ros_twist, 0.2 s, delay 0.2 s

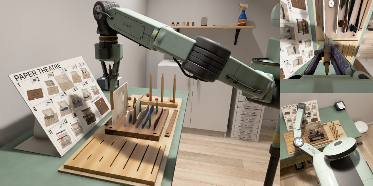R 768 118 1022, 0 0 -100, -100 0 0, 9. Base. Camera 466 799 1229, 26 -92 -31, -96 -27 0

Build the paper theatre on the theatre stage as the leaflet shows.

twist: {linear: {x: 0.001, y: 0.002, z: -0.129}, angular: {x: 0.00, y: 0.00, z: 0.00}}
gripper: {position: 0.007}
cmd_vel: {linear: {x: 0.000, y: 0.000}, angular: {z: 0.00}}
